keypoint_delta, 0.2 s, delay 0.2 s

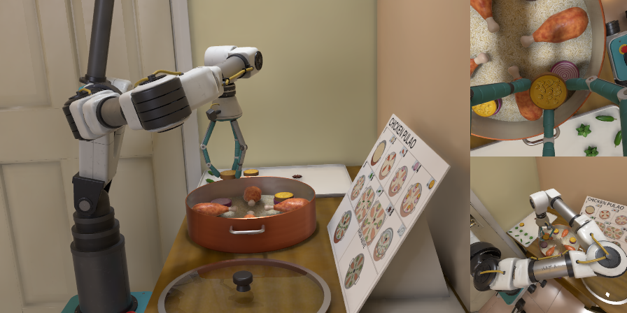R -41 422 1452, 0 100 0, -58 0 81, 46, tips 0 -33 199, 27 16 200, -20 12 200. Base. Camera 549, -2 25 97, 100 7 0

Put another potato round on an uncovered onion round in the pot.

R473504388469500501528500495t500504499i493496498m506496498 B500500500
